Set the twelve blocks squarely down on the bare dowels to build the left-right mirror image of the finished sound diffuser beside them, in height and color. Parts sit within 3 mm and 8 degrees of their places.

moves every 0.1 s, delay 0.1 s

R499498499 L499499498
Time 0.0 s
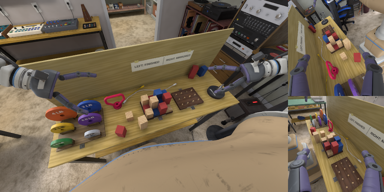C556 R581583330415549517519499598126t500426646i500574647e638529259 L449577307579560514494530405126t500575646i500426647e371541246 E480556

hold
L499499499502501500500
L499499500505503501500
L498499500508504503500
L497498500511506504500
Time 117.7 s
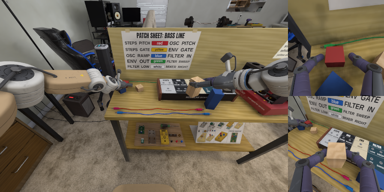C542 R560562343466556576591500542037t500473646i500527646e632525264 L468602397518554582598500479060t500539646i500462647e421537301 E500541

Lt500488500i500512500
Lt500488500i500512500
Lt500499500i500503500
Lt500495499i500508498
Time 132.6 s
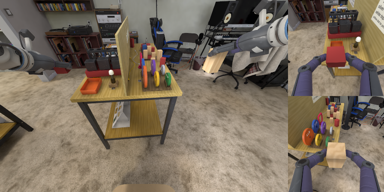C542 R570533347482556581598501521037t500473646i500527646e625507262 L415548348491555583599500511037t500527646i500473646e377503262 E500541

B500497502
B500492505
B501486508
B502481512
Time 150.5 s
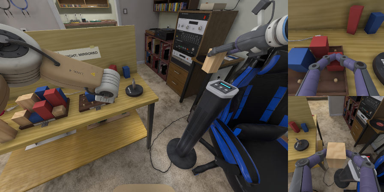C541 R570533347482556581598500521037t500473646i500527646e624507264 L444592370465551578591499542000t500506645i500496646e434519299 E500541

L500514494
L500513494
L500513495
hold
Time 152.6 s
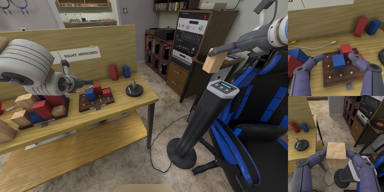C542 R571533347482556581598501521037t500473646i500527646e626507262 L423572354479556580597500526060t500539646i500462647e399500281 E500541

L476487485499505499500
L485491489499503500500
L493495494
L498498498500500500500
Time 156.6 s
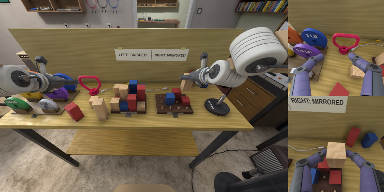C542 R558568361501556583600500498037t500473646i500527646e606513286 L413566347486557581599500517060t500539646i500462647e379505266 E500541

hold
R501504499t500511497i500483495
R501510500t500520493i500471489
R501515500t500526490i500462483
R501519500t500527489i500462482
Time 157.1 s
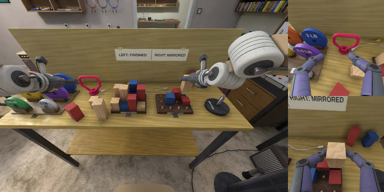C542 R558570361501556583600500499037t500473646i500526646e606515287 L413567347486557581599500517060t500539646i500462647e379505266 E500541

R501521499
R501520498t500526490i500463483
R501516497
R501512498i500464484
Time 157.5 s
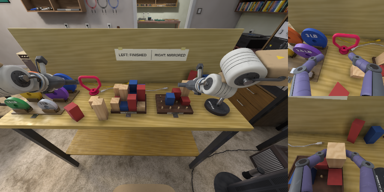C542 R559579361501556583600500498036t500474646i500526646e606520289 L413567347486557581599500517060t500539646i500462647e379505266 E500541

R501509498
R502508498
R502507498
Rt500525491
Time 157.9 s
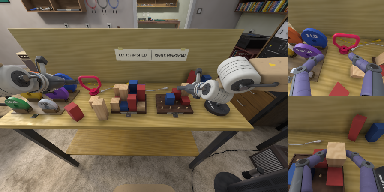C542 R559583361501555584600500498036t500474646i500526646e607523290 L413566347486557581599500517060t500539646i500462647e379505266 E500541

hold
hold
R501503499t500519494i500472490
R501501499t500507499i500490498
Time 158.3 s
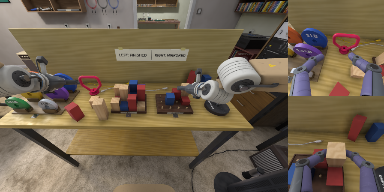C541 R559583362501554584600501498036t500474646i500526646e607524290 L413567347486557581599500517060t500539646i500462647e379506267 E500541

R501499499t500499500i500501500
R500497499t500497500i500503500
R500491498t500497500i500503500
R500485498i500502500
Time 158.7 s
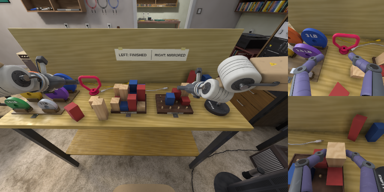C542 R559583361501556583600500499040t500472646i500528646e607523290 L413567347486557581599500517060t500539646i500462647e379505266 E500541

R499483497t500499500
R499484498t500498500i500501500
R500490498i500501500
hold
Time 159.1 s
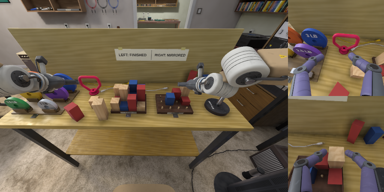C542 R558577361501556583600500499044t500469646i500530646e607519288 L413566347486557581599500517060t500539646i500462647e379505266 E500541

hold
R500499499i500501500
Rt500505500i500496500
hold
Rt500505500
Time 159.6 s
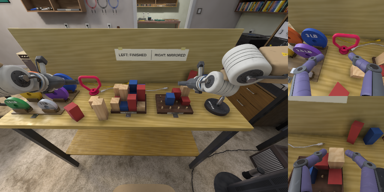C542 R558576361501556583600500499042t500471646i500529646e606519288 L413567347486557581599500517060t500539646i500462647e379505266 E500541

Rt500505500i500496501
Rt500505500i500496501
Rt500505500i500496500
Rt500505500i500495500
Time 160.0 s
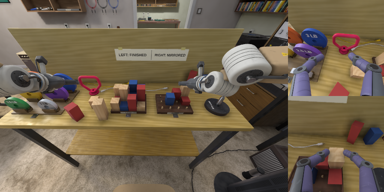C542 R558576361501556583600500499031t500477646i500525647e606519288 L413567347486557581599500517060t500539646i500462647e379505266 E500541

Rt500505500i500494500
Rt500505500
Rt500505500i500495500
Rt500505500i500494500
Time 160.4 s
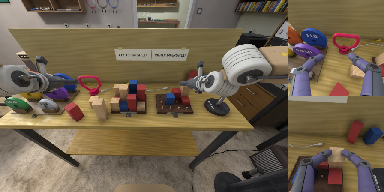C542 R558576361501556583600500499020t500483646i500519647e606519288 L413567347486557581599500517060t500539646i500462647e379505266 E500541

Rt500505500
Rt500505500i500494500
Rt500505500i500494500
Rt500505500i500494500
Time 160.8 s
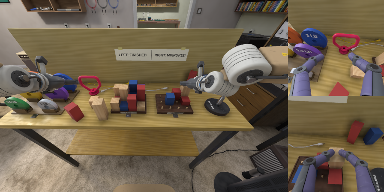C542 R558576361501556583600500499007t500489646i500513647e606519288 L413567347486557581599500517060t500539646i500462647e379505266 E500541

Rt500505500i500494500
Rt500504500i500494500
R500502499t500503499i500494498
R500505499t500512494i500482491
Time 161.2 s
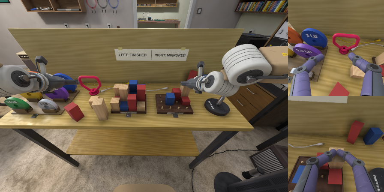C542 R558576361501556583600500499000t500494646i500508647e606519288 L413567347486557581599500517060t500539646i500462647e379505266 E500541

R501508498500500499500t500514493i500479489
R503512497t500522488i500468480
R503515497t500526484i500463474
R504518498
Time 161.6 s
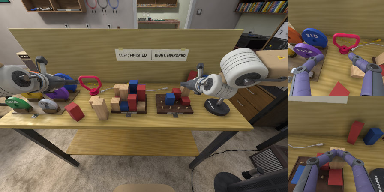C541 R558577362501554584600500498000t500496645i500506646e607520289 L413567347486557581599500517060t500539646i500462647e380506267 E500541

R504520498t500524485
R503520498
hold
hold
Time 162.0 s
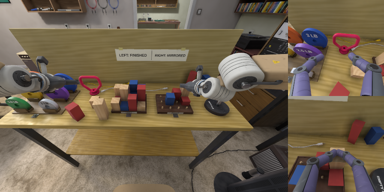C541 R558579362501552585600500499000t500496645i500506646e607522290 L413567348486557581599500517060t500539646i500462647e380506268 E500541

hold
R504510499i500464475
R502504499t500511493i500478486
R501500499t500485500i500508498
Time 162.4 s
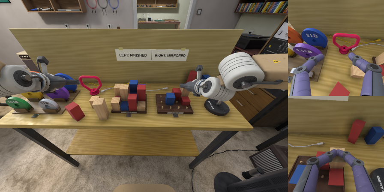C541 R558579362501553585600500499000t500496645i500506646e607522290 L413567348486557581599500517060t500539646i500462647e380506268 E500541

R501498499t500469502i500530501
R499496498i500532501
R499493498t500471501i500526502e496493500
R503487501t500487499i500512500
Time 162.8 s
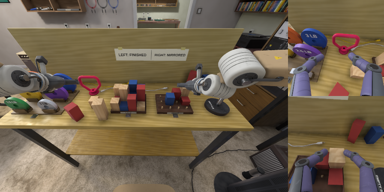C542 R558579361501555583600499499038t500472646i500526647e605520289 L413566347486557581599500517060t500539646i500462647e379505266 E500541

R509483504t500496499
R521483513500499500500
R533486521500498500500
R542491526501498501500
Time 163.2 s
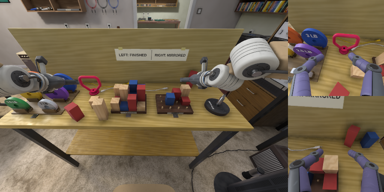C542 R562573364501556583600499499061t500460646i500538647e610518286 L413567347486557581599500517060t500539646i500462647e379505266 E500541

R544496528501497501500
R545499529501497500500
R545500530501497500500
R544502529501497500500
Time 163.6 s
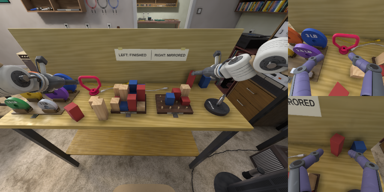C542 R583571379498555583600500503061t500461646i500538647e620524279 L413566347486557581599500517060t500539646i500462647e379505266 E500541

R545503529
R541507526501498500500
R533512521501498500500
R522516514
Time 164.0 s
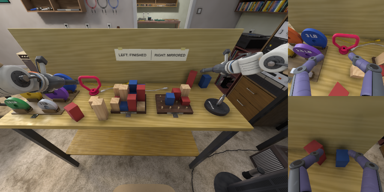C542 R601574391495555583600500507061t500461646i500538647e622528279 L413567347486557581599500517060t500539646i500462647e379505266 E500541

R511516506501499500500
R503509501
hold
hold
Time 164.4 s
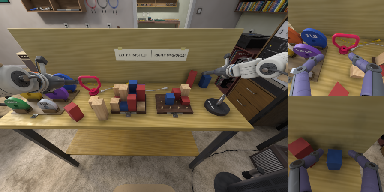C542 R606579394493554584600500508061t500461646i500538647e621533280 L413566347486557581599500517060t500539646i500462647e379505266 E500541

hold
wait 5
R497507499
R496516499499500500500
R497519499
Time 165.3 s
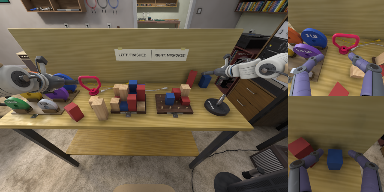C542 R605581394493554584600500508061t500461646i500538647e621533281 L413567347486557581599500517060t500539646i500462647e379505266 E500541

R499517499
R500510499
hold
R499498498
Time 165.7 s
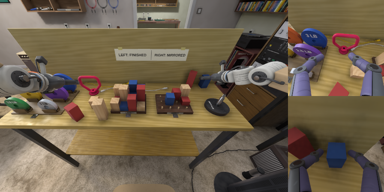C542 R605588394494555583600500508061t500461646i500538647e621537282 L413567347486557581599500517060t500539646i500462647e379505266 E500541

hold
Rt500506501i500494500
Rt500512501i500488500
Rt500512500i500488500
Rt500502499i500497499
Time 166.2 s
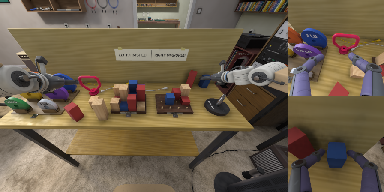C542 R605588394493555583600500508051t500466646i500534647e621537282 L413567347486557581599500517060t500539646i500462647e379505266 E500541

Rt500505498i500492498
Rt500509498i500488497
Rt500510498i500486497
hold
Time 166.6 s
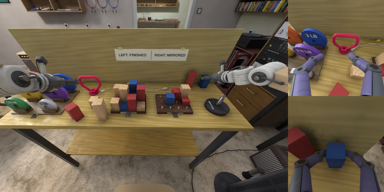C542 R605588394493555583600500508038t500472645i500527646e621537282 L413567347486557581599500517060t500539646i500462647e379505266 E500541

hold
R500489499
R500479499
R499467498
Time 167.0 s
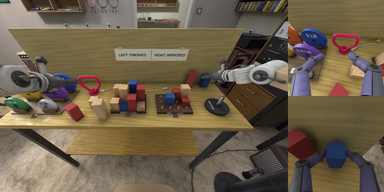C542 R605587394493555583600500508037t500473646i500527646e621536281 L413567347486557581599500517060t500539646i500462647e379505266 E500541

R499458498
R496452497
R491450496e492473499
R481456491500501500500
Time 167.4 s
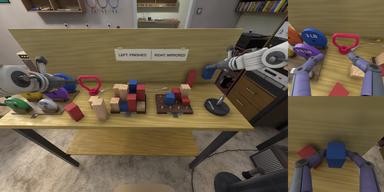C542 R604568394493555583600500508037t500473646i500527646e620528280 L413566347486557581599500517060t500539646i500462647e379505266 E500541

R471463486500502500500
R460477483
R455490481500502500500
R453497480
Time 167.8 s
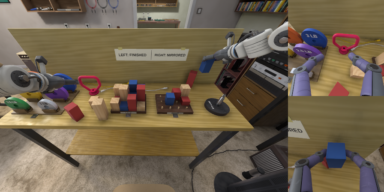C542 R590555388495555584600500506037t500473646i500527646e618519279 L413566347486557581599500517060t500539646i500462647e379505266 E500541

R453501480500501500500
R453503480500502500500
R453503480
R452503479500501500500
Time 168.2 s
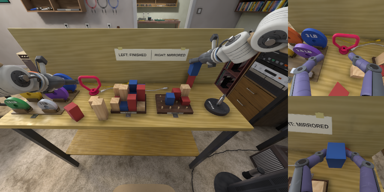C542 R572556381497554584600500503037t500473646i500527646e612515283 L413566347486557581599500517060t500539646i500462647e379505266 E500541

R453503479500502500500
R454503480e462488514
R454503480499502501500
R454504480e454487510
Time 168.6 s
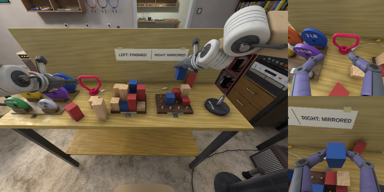C542 R549558371499554584600500501037t500473646i500527646e599511289 L413566347486557581599500517060t500539646i500462647e379505266 E500541

R455506481500501500500e450482504
R460510482500502500500e451485501
R467514484e457493501
R480516490e470498500
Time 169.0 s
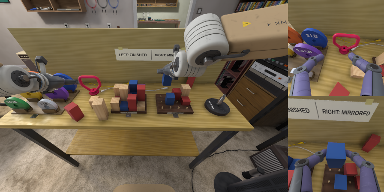C542 R530562364501554584600500499037t500473646i500527646e579504291 L413566347486557581599500517060t500539646i500462647e379505266 E500541

R492514495e484502501
R498509497500500500500
hold
hold
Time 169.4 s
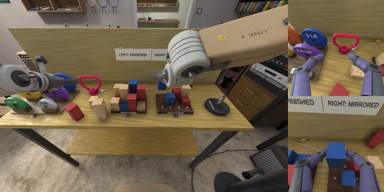C542 R526568362501554584600500498037t500473646i500527646e570503291 L413566347486557581599500517060t500539646i500462647e380505266 E500541

hold
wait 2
R502498499
R503498498
hold
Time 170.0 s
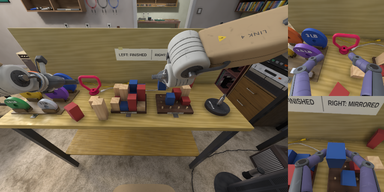C542 R526568362501554584600500498037t500473646i500527646e570503291 L413566347486557581599500517060t500539646i500462647e379505266 E500541

hold
hold
R502504500t500515496i500478493
R502510500t500524491i500465485
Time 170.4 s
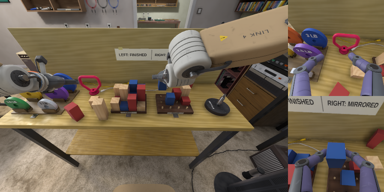C542 R526567362501554584600500498037t500473646i500527646e570503291 L413566347486557581599500517060t500539646i500462647e379505266 E500541

R502515500t500527489i500462482
R501519498i500462482
R500521498t500526490i500463483
R500522498
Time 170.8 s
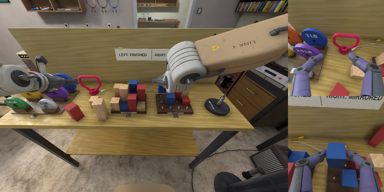C542 R526574362501554584600500498036t500474645i500526646e570507293 L413566347486557581599500517060t500539646i500462647e379505266 E500541

R500518498t500525490
R501512498
R502508498
R501507498499500500500
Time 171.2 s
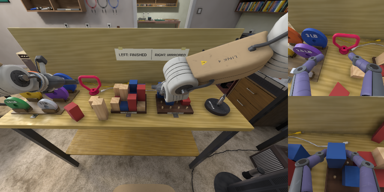C542 R526582362502554584600500498036t500474645i500526646e568512295 L413566347486557581599500517060t500539646i500462647e379505266 E500541

R501507498
hold
hold
hold
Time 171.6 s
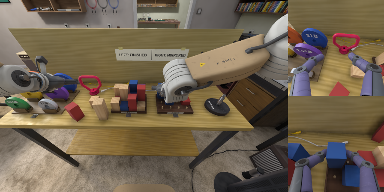C541 R526583362502554584600500498035t500474645i500526646e568513296 L413566347486557581599500517060t500539646i500462647e380505267 E500541

R501504499t500520493i500470489
R501501499t500507498i500489497
R501500499t500499500i500501500
R501498499t500497500i500503500
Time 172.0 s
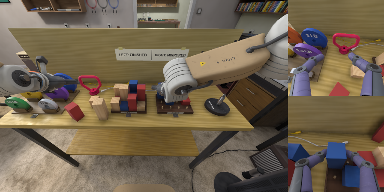C542 R526583362502554584600500498036t500474645i500527646e568513296 L413566347486557581599500517060t500539646i500462647e380505267 E500541

R500491498t500497500i500503500
R500485498
R500483497501500500500
R500484497
